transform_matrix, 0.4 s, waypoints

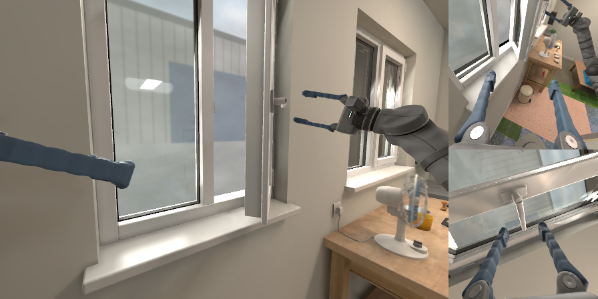R 752 -177 1571, 61 75 26, -7 -27 96, 70. L 357 219 1438, 77 -51 -38, -54 -84 3, 124. Camera 111 10 1492, 99 11 -9, 11 -99 0
right matrix: -0.790 -0.071 0.609 0.752 0.603 -0.271 0.751 -0.177 0.111 0.960 0.257 1.571; gripper: 0.070
left matrix: 0.330 -0.540 0.774 0.357 -0.183 -0.841 -0.509 0.219 0.926 0.026 -0.376 1.438; gripper: 0.124

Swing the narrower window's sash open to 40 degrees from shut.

right matrix: -0.796 -0.070 0.601 0.719 0.595 -0.270 0.757 -0.216 0.110 0.960 0.257 1.557
left matrix: 0.331 -0.539 0.775 0.357 -0.183 -0.842 -0.508 0.219 0.926 0.026 -0.377 1.438
